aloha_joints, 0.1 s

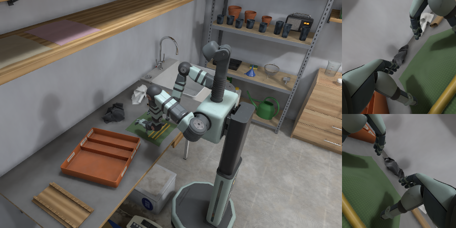R joints 114 -5 20 113 18 60 2, 530 -65 907, 40 8 -91, 90 18 41, 81, tips 13 -8 104, 18 88 105, 3 89 105, -10 89 102. L joints 115 -7 17 114 16 59 3, 529 76 903, 39 -7 -92, -90 18 -40, 81, tips 13 8 104, 18 -88 104, 4 -88 105, -10 -88 102. Torso joints 788. Base. Camera -281 1060 2039, 40 -67 -62, -85 -53 3
[2.000, -0.120, 0.293, 1.983, 0.271, 1.032, 0.057, 1.00, 0.013, 0.008, 0.104, 0.018, -0.088, 0.104, 0.004, -0.088, 0.105, -0.010, -0.088, 0.102, 1.989, -0.093, 0.351, 1.976, 0.316, 1.040, 0.039, 1.00, 0.013, -0.008, 0.104, 0.018, 0.088, 0.105, 0.003, 0.089, 0.105, -0.010, 0.089, 0.102, 0.788, 0.000, 0.000, 0.000]

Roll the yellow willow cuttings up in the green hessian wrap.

[2.045, -0.093, 0.341, 2.034, 0.341, 0.975, 0.094, 0.94, 0.013, 0.004, 0.104, 0.018, -0.083, 0.105, 0.004, -0.085, 0.105, -0.010, -0.086, 0.102, 2.025, -0.051, 0.416, 2.030, 0.429, 0.988, 0.090, 0.93, 0.013, -0.004, 0.105, 0.018, 0.085, 0.106, 0.003, 0.086, 0.105, -0.010, 0.085, 0.102, 0.788, 0.000, 0.000, 0.000]
